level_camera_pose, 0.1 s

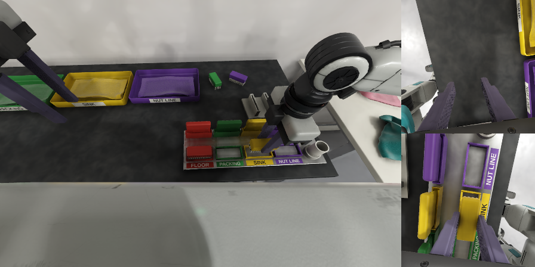R 194 383 188, 0 100 -1, 5 -1 -100, 33. L -311 244 210, 0 100 0, -1 0 100, 50. Base. Head 0 60. Camera 465, 0 87 50, 100 0 0
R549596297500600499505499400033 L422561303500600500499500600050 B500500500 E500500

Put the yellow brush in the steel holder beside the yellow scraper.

R549598297500600499505499400025
